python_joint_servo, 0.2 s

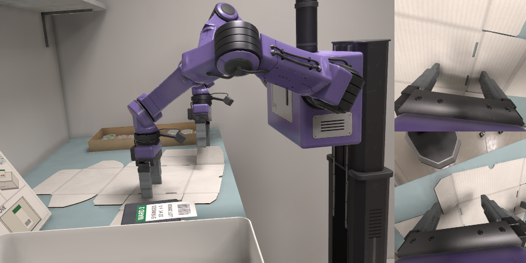R joints 148 29 39 133 -41 -44 91, 360 -77 72, 5 24 -97, 22 94 24, 94. L joints 118 23 48 91 -42 -72 58, 528 116 15, 1 0 -100, 24 97 0, 94. Torso joints 693. Base. Camera 483 1153 391, -8 -97 -22, -99 10 -7
right.servo_j([2.578, 0.504, 0.676, 2.316, -0.724, -0.770, 1.585])
right.gripper.move(0.094)
left.servo_j([2.053, 0.395, 0.831, 1.596, -0.728, -1.260, 1.016])
left.gripper.move(0.094)
torso.move(0.693)
base.move(0.000, 0.000, 0.000)

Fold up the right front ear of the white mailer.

right.servo_j([2.544, 0.554, 0.730, 2.299, -0.739, -0.695, 1.557])
left.servo_j([2.036, 0.386, 0.827, 1.585, -0.734, -1.251, 1.015])
torso.move(0.692)
base.move(0.000, 0.000, 0.001)
